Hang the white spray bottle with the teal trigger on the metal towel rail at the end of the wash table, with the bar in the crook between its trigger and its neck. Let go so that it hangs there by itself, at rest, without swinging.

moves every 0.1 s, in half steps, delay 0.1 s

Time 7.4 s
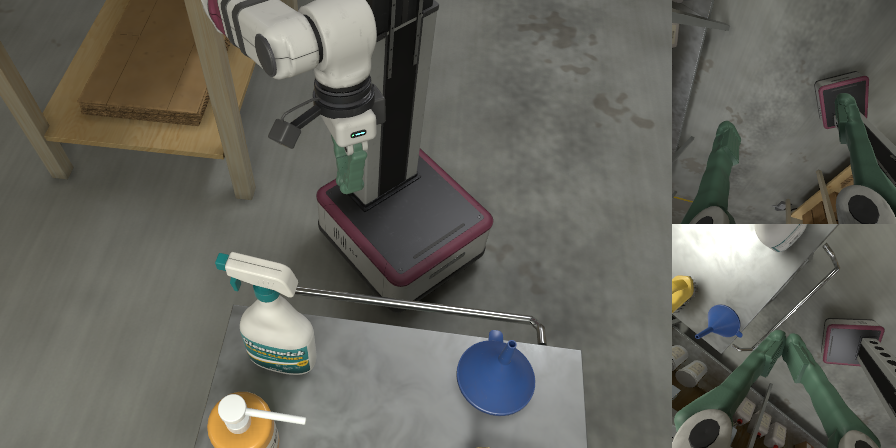C555 R500661376505598483466517592000e461621430 L695672482500600500420500441100e661634528

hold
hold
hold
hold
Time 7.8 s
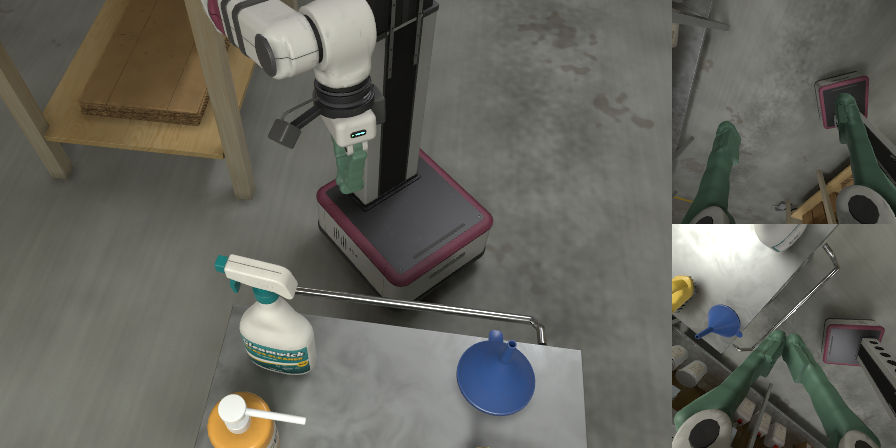C555 R500661376505598483466517592000e461621430 L695672482500600500420500441100e661634528

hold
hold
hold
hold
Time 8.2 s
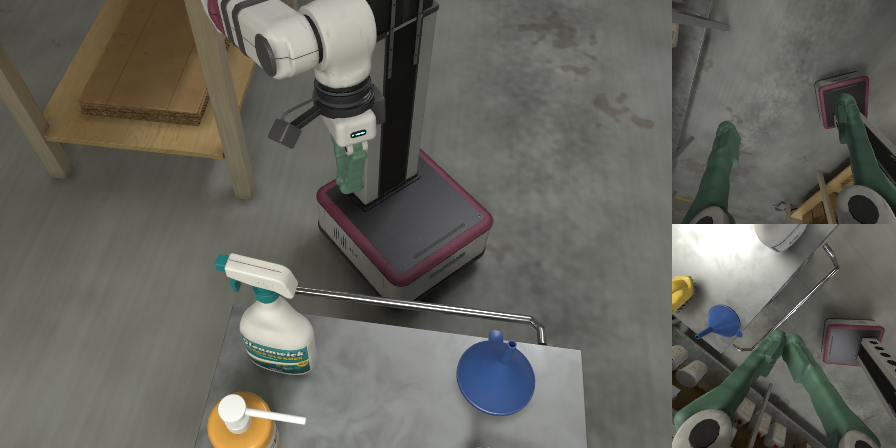C555 R500661376505598483466517592000e461621430 L695672482500600500420500441100e661634528

hold
hold
R484492480498512501540
R465484457498524501540
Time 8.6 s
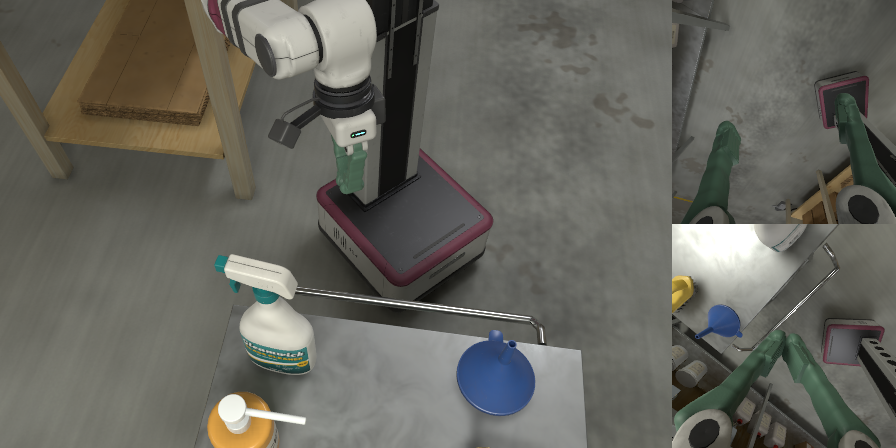C555 R499661375504598483467517593000e461621430 L695672482500600500420500441100e661634528

R447478436498536501540
R431476423498546501540
R422480420496550499540
R423484424491550499540
